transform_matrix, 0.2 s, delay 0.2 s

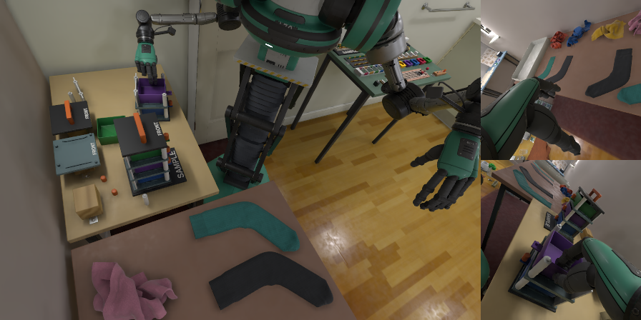R 94 -447 913, 21 12 -97, 84 49 24, 0, tips 15 39 124, 24 53 125, 7 54 125, -10 43 56, -22 42 51. L 380 430 1175, 0 0 -100, -100 0 0, 96, tips 15 12 123, 21 -106 124, 4 -106 126, -13 -107 122, -28 -104 102. Base. Camera 825 50 1599, -60 -5 -80, -32 93 18
right matrix: -0.508 0.835 0.210 0.094 0.861 0.493 0.124 -0.447 0.000 0.243 -0.970 0.913; gripper: 0.000; thumb: 0.015 0.039 0.124; index: 0.024 0.053 0.125; middle: 0.007 0.054 0.125; ring: -0.010 0.043 0.056; little: -0.022 0.042 0.051
left matrix: 0.001 -1.000 0.001 0.380 -1.000 -0.001 0.003 0.430 -0.003 -0.001 -1.000 1.175; gripper: 0.096; thumb: 0.015 0.012 0.123; index: 0.021 -0.106 0.124; middle: 0.004 -0.106 0.126; ring: -0.013 -0.107 0.122; little: -0.028 -0.104 0.102
base: 0.000 0.000 0.000

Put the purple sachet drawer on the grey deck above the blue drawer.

right matrix: -0.508 0.835 0.210 0.094 0.861 0.493 0.124 -0.447 0.000 0.244 -0.970 0.913; gripper: 0.007; thumb: 0.015 0.034 0.124; index: 0.023 0.059 0.126; middle: 0.006 0.059 0.125; little: -0.021 0.041 0.051
